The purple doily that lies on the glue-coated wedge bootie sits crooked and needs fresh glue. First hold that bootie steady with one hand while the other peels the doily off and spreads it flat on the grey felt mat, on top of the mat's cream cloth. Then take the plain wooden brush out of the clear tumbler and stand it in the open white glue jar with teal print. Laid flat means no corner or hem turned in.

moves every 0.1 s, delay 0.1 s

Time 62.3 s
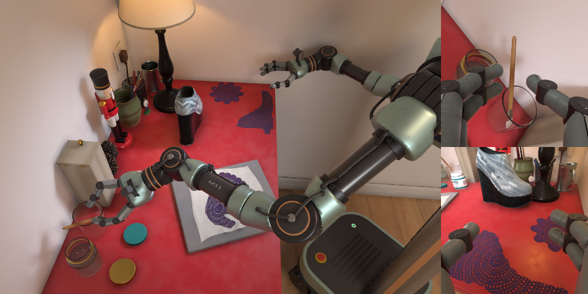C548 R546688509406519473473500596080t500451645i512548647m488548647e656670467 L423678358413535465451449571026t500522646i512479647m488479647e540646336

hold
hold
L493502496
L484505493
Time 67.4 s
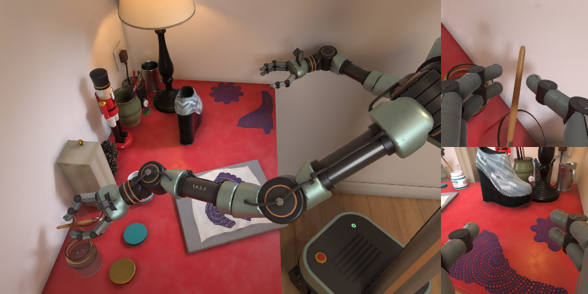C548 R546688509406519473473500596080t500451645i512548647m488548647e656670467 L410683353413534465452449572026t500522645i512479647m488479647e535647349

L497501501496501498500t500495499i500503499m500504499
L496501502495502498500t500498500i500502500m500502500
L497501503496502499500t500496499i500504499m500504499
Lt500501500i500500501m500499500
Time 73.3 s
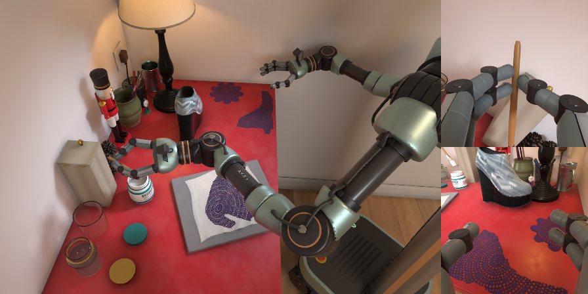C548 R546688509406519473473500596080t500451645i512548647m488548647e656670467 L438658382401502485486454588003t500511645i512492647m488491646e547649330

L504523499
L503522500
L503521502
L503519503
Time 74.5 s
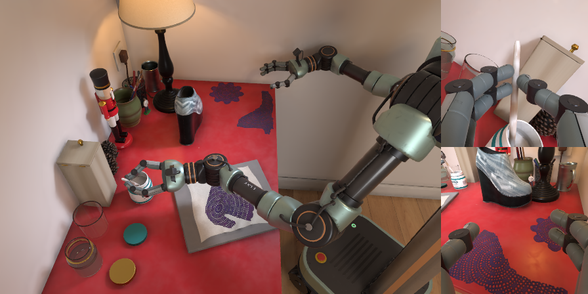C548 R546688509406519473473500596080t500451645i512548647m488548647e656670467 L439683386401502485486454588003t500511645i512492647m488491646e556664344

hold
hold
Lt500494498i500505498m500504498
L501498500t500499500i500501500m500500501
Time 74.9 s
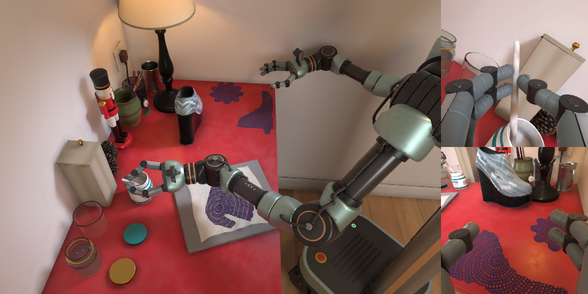C548 R546688509406519473473500596080t500451645i512548647m488548647e656670467 L439683386401502485486454588003t500511645i512491647m488491646e556664344

Lt500501500i500498500m500498500
Lt500502500i500497500m500497500
Lt500504499i500496499m500496499
Lt500508500i500491500m500492500
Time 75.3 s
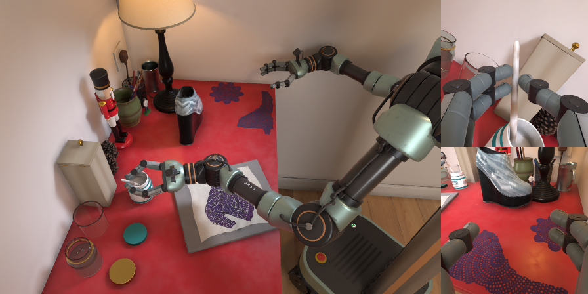C548 R546688509406519473473500596080t500451645i512548647m488548647e656670467 L439683386401502485486454588009t500514645i512489647m488488646e556664344

Lt500514500i500484500m500485500
hold
hold
hold
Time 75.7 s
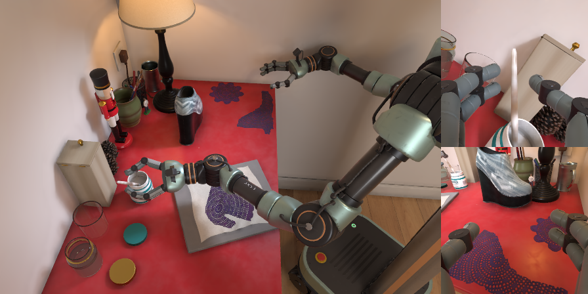C548 R546688509406519473473500596080t500451645i512548647m488548647e656670467 L439683386401502485486454588036t500527645i512474647m488474646e556664344

Li500499500
hold
hold
hold
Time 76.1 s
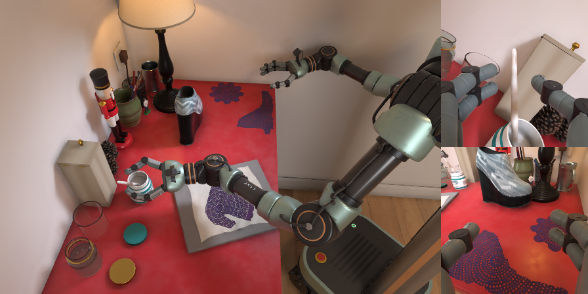C548 R546688509406519473473500596080t500451645i512548647m488548647e656670467 L439683386401502485486454588038t500528645i512473647m488473646e556664344

hold
hold
hold
hold
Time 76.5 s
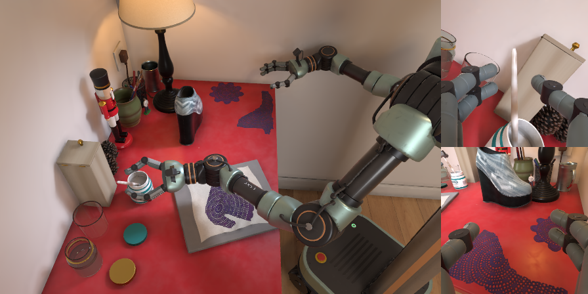C548 R546688509406519473473500596080t500451645i512548647m488548647e656670467 L439683386401502485486454588038t500528645i512473647m488473646e556664344

hold
hold
L508498501
L519498502
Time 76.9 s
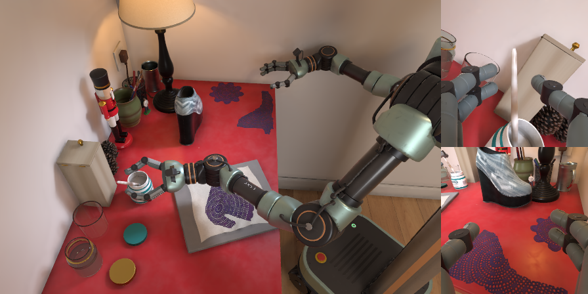C548 R546688509406519473473500596080t500451645i512548647m488548647e656670467 L440683386401502485486454588038t500528645i512473647m488473646e557665343

L527498503
L530497503
L531496504
L530493504
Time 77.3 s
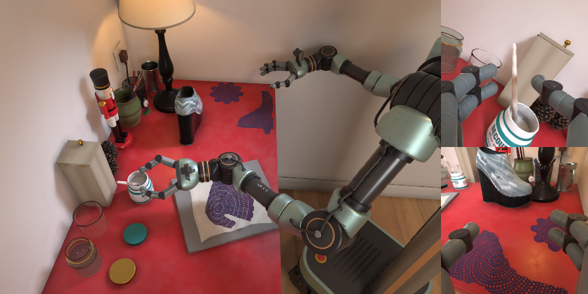C548 R546688509406519473473500596080t500451645i512548647m488548647e656670467 L452683388401502485486454588038t500528645i512473647m488473646e563666339

L530487504
L532479504
L531475504
L526477503
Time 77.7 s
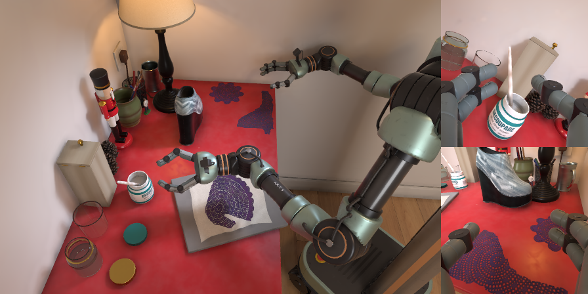C548 R546688509406519473473500596080t500451645i512548647m488548647e656670467 L465675389401502485486454588038t500528645i512473647m488473646e568666333

L517484502
L508492501
hold
hold
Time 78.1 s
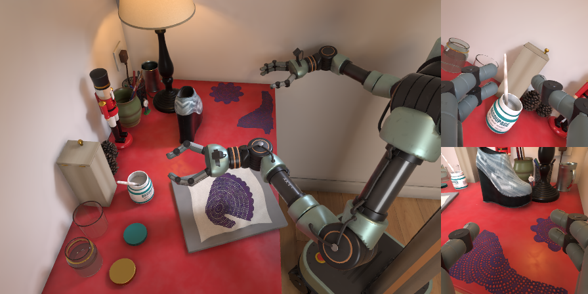C548 R546688509406519473473500596080t500451645i512548647m488548647e656670467 L469671390401502485486454588038t500528645i512473647m488473646e569665331

hold
hold
hold
hold
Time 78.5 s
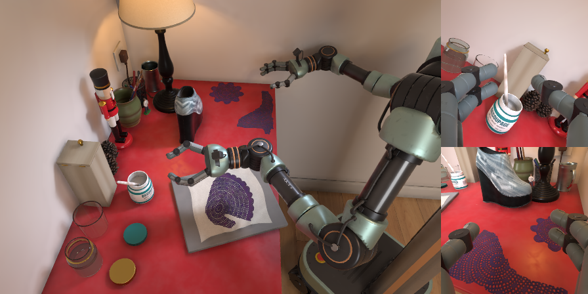C548 R546688509406519473473500596080t500451645i512548647m488548647e656670467 L469671390401502485486454588038t500528645i512473647m488473646e569665331

hold
hold
hold
hold
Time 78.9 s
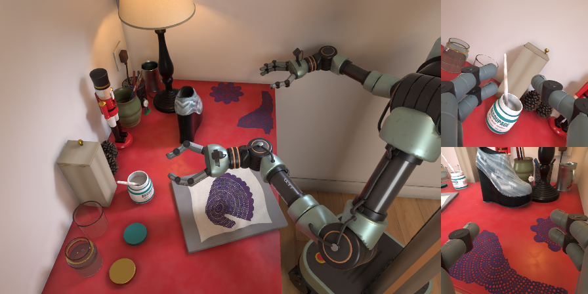C548 R546688509406519473473500596080t500451645i512548647m488548647e656670467 L469672390401502485486454588038t500528645i512473647m488473646e569665332

hold
hold
hold
hold
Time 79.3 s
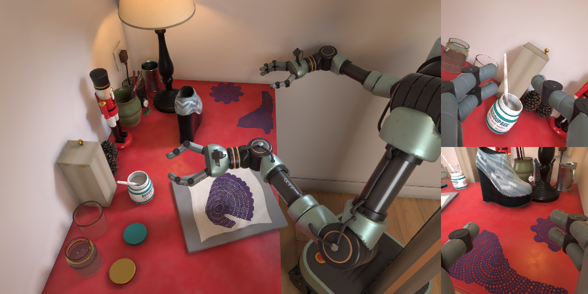C548 R546688509406519473473500596080t500451645i512548647m488548647e656670467 L469672390401502485486454588038t500528645i512473647m488473646e569665332

hold
hold
hold
hold
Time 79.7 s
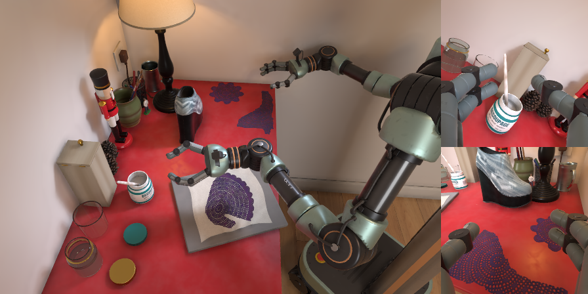C548 R546688509406519473473500596080t500451645i512548647m488548647e656670467 L469672390401502485486454588038t500528645i512473647m488473646e569665332

done
